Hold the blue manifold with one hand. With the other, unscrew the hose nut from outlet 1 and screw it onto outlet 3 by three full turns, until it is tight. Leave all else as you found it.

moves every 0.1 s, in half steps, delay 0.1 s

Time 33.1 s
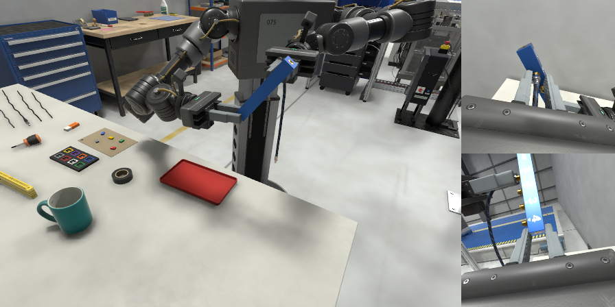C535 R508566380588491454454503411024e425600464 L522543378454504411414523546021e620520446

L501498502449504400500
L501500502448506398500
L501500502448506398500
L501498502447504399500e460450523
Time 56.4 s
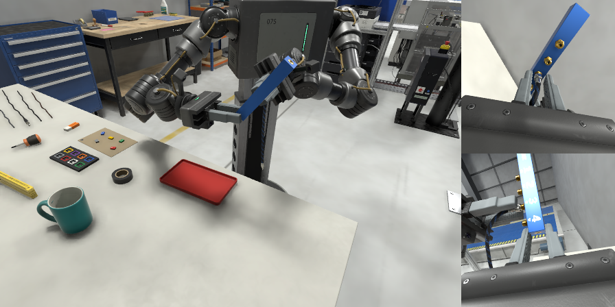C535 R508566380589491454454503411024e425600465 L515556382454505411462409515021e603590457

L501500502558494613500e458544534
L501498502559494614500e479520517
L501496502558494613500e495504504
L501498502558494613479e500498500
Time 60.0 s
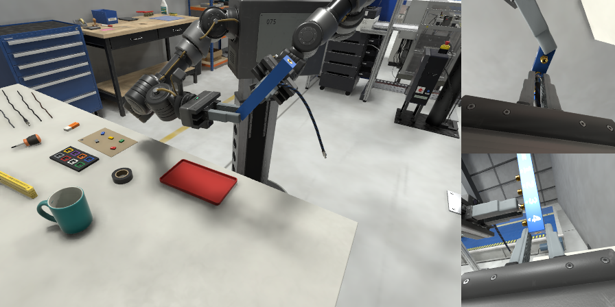C535 R508566380588491454454503411024e425600465 L515556382454504411568565467012e591500455

hold
hold
L501498502
hold
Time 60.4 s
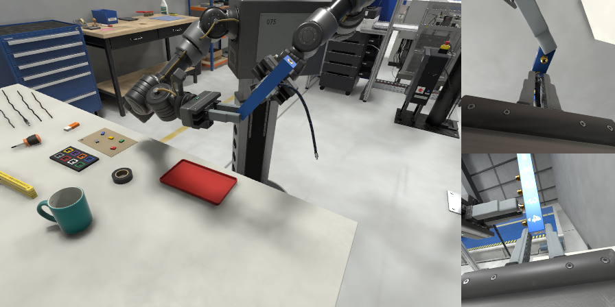C535 R508566380588491454454503411024e425600464 L515556382454504411568565467012e591500455

hold
hold
hold
hold
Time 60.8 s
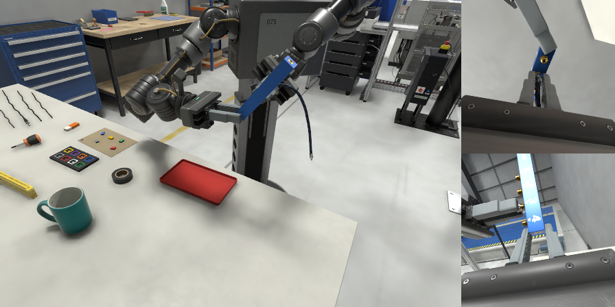C535 R508566380588491454454503411024e425600464 L515556382454504411568565467012e591500455

hold
hold
hold
hold
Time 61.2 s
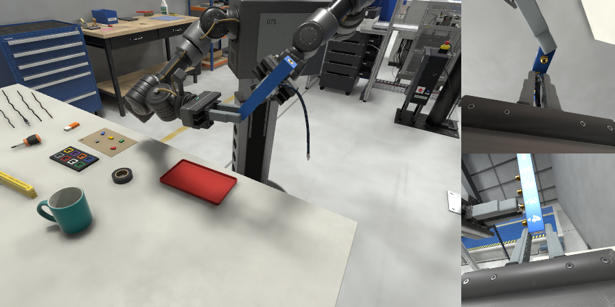C535 R508566380588491454454503411024e425600464 L515556382454504411568565467012e591500455

L501498502500500500510
L501498502500500500509
hold
L501500502
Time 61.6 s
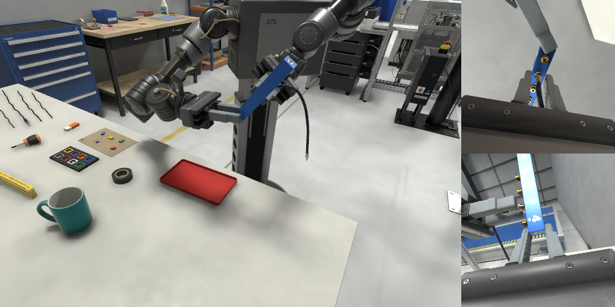C535 R508566380588491454454504411024e425600464 L515555382454504411568565467022e592500455

L501500502501500502500
L501500502511500522500
L501500502525498546500
L500500500540496572500
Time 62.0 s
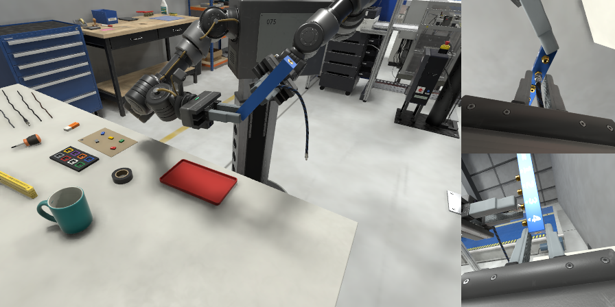C535 R508566380588491454454504411024e425600464 L515556383454504411558577473021e595502453

L502500499547496591500
L502500499551496600500
L501498502552496602500e565598468
L501498502554496603500
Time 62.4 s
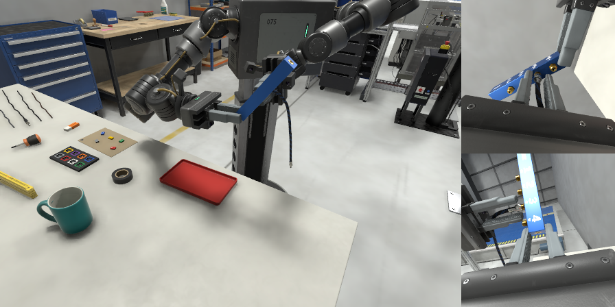C535 R508566380588491454454504411024e425600464 L515556382454504411497600506021e608519446

L501498502553496601500
L501498502552496602500
L501498502551496600500
L500500500552496602500
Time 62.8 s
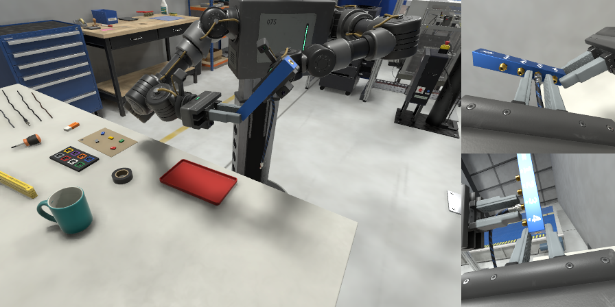C535 R508566380588491454454503411024e425600464 L515556383454505411434565537021e616541443

L498500501552496602500
L499500503552496602500
L499498503553496600500e486618523
L499498503553496601500
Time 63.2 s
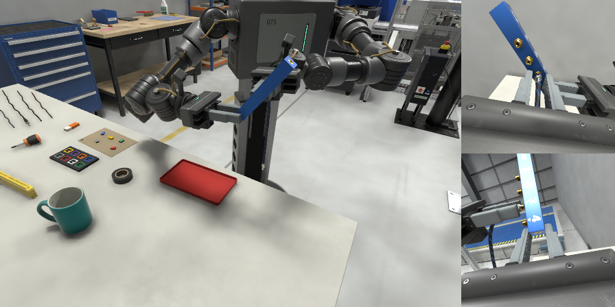C535 R508566380588491454454503411024e425600464 L515556382454505411411491546021e616564446

L499498503552494602500
L499498503552494602500
L501498502553494600500
L501500502553494601500
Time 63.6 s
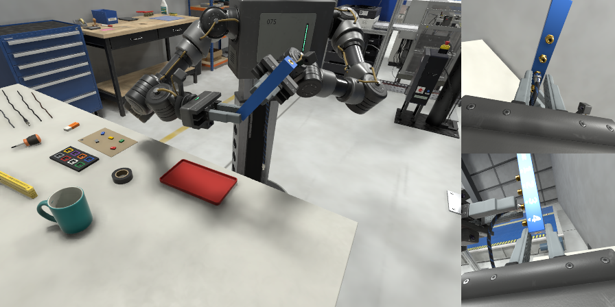C535 R508566380588491454454503411024e425600464 L515556382454505411442423526021e608585453

L499498503552494602500
L500500500552494602500e439560548
L500498500552494602500e467530526
L501498502553496601500e492508507
